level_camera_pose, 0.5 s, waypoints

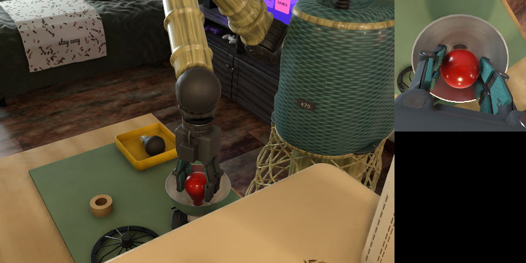R 8 604 721, 1 100 0, 88 -1 -47, 56. Camera 731, 1 54 84, 100 -1 0
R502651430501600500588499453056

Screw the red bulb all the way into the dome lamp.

R502651431501600500500500400053
